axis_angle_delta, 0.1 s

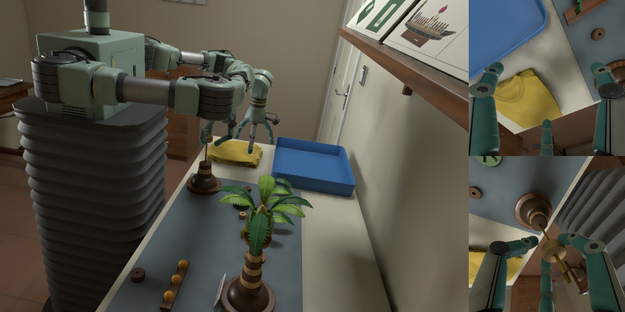R 347 119 200, -34 -1 -94, -94 -1 34, 37, tips 0 -24 146, 26 13 146, -23 12 146. L 480 293 141, 0 0 -100, 0 -100 0, 142, tips 0 82 147, 71 -41 147, -71 -41 147. Base. Camera 571 -909 648, -12 89 -43, 98 18 10

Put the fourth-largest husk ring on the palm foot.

right position: 0.0 0.0 -2.0; rotation: 0.02 1.00 0.00 5.3; gripper: 2.2; index: -0.5 -0.1 -0.1; middle: 0.4 -0.1 -0.1
left rotation: 0.89 0.46 0.09 0.1
base: 0.0 0.0 0.0
